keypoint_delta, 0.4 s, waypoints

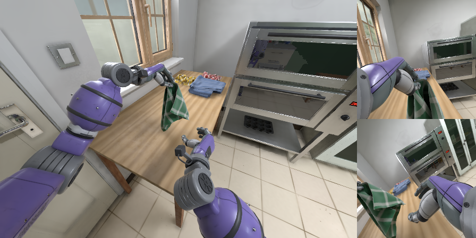R 53 341 316, -37 39 84, 90 -8 43, 51, tips 15 14 125, 21 80 125, 4 80 125, -13 81 122. L -32 219 493, 60 75 26, -22 47 -86, 0, tips 16 -45 121, 20 -58 125, 4 -58 125, -13 -53 122. Base. Head 0 40. Camera 1315, 0 64 77, 100 0 0

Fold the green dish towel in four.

R526482514480521466469502495t500501500i500499500m500500500r500500500 L516482512461528471464535473t502481490i500516493m501508496r500500500 B500500500 E500500
